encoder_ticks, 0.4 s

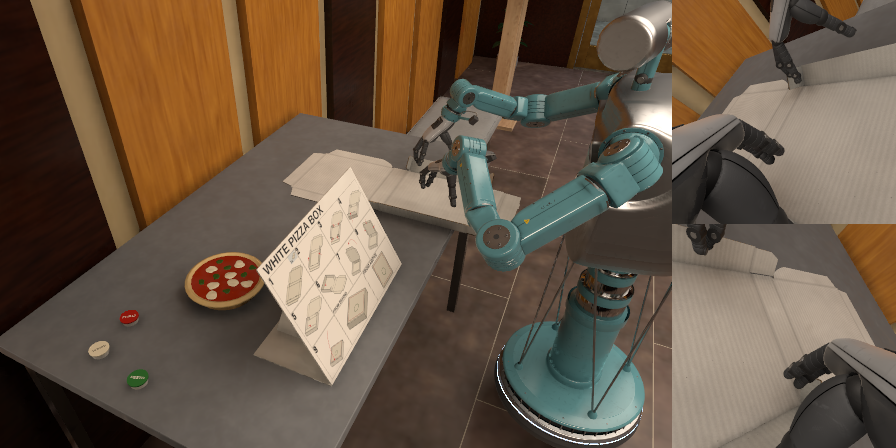R joints 64 22 -46 88 46 -87 11, 577 -122 82, -15 -13 -98, 83 53 -19, 96, tips 15 -13 123, 22 106 124, 4 107 125. L joints 56 36 -51 117 46 -78 29, 500 102 95, -1 -4 -100, -84 54 -1, 96, tips 15 12 123, 21 -105 124, 4 -106 125. Torso joints 258. Base. Camera 206 1326 885, 37 -72 -59, -89 -45 -2
2774,2300,1522,3048,2573,1054,2169,96,15,-13,123,22,106,124,4,107,125,2691,2461,1473,3375,2572,1158,2383,96,15,12,123,21,-105,124,4,-106,125,258,0,0,2048

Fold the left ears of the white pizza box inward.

2716,2308,1520,3140,2478,1067,2313,96,15,-13,123,22,106,124,4,106,125,2667,2535,1495,3414,2747,1226,2193,96,15,12,123,20,-105,124,4,-106,126,258,0,0,2048
